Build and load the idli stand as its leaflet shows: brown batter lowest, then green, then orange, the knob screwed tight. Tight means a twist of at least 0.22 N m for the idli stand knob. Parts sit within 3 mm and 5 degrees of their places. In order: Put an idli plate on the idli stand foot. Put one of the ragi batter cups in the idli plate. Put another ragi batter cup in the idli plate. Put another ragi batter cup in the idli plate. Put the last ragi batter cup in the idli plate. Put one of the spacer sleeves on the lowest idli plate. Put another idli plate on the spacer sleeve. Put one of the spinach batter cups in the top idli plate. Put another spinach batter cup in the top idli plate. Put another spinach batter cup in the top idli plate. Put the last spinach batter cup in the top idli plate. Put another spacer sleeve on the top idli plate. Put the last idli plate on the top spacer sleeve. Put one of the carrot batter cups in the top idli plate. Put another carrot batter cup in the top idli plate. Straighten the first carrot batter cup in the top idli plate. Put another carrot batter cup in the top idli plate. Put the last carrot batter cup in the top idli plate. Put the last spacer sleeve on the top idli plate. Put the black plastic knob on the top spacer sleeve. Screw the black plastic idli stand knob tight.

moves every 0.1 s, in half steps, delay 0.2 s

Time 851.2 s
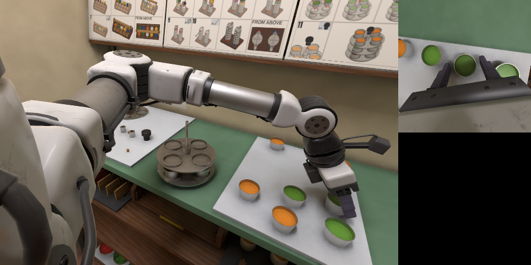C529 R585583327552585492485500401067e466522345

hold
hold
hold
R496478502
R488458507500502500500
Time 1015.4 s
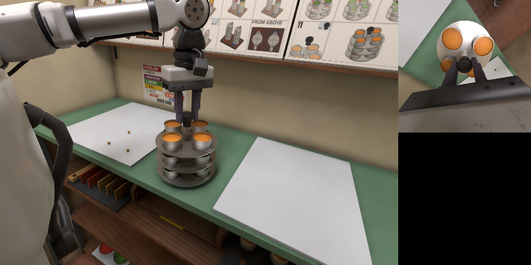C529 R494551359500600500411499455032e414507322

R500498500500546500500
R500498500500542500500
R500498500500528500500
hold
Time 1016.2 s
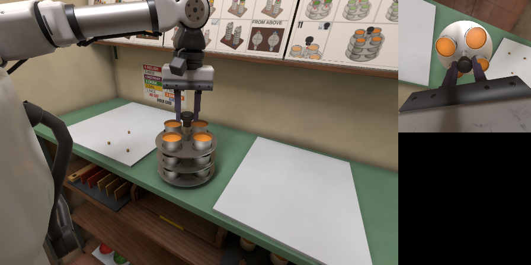C529 R494551359500600500400500494032e414508322

hold
hold
hold
R500498500
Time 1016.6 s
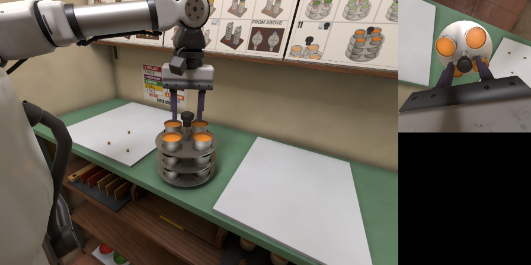C529 R494551359500600500400500495050e414508322

R500480500
R499458498
R491446484
R482446466
R470454447e468472459
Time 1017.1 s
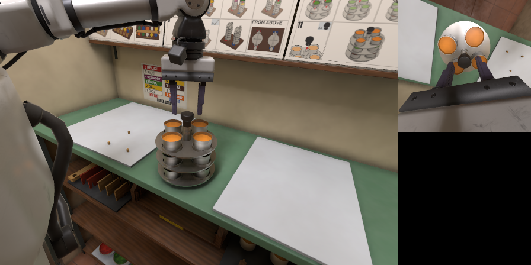C529 R493543358500600500400500495050e414505321

R462462433e458452435
R460466428500500500500e456456429
R461466430
R468474442
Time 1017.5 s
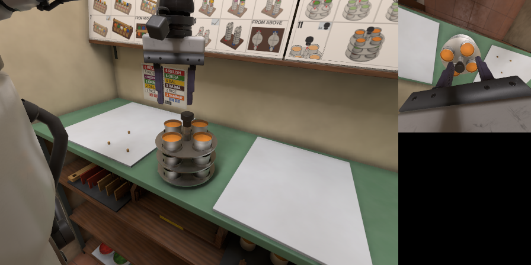C529 R487535346500600500400500495050e408499313

R477484460
R489492479
hold
R500500500
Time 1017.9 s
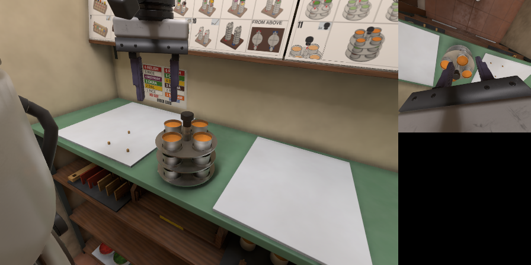C529 R481530335500600501400500495050e401496302

hold
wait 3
R500502500
hold
hold
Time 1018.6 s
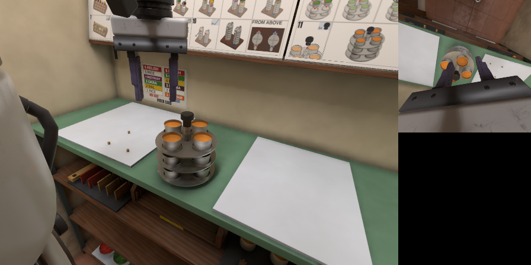C529 R481530335500600500400500495050e401496302

hold
hold
hold
hold
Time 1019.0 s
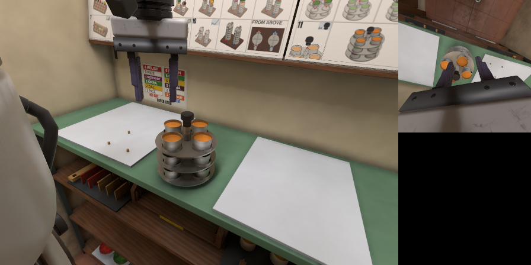C529 R481530335500600500400500495050e401496302

hold
hold
hold
hold
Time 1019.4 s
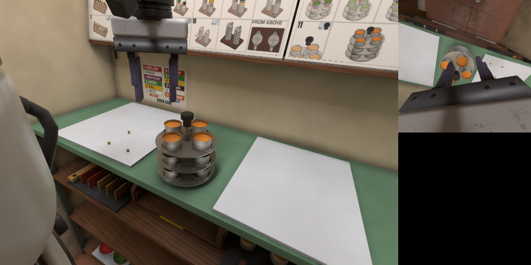C529 R481530335500600500400500495050e401496302

done
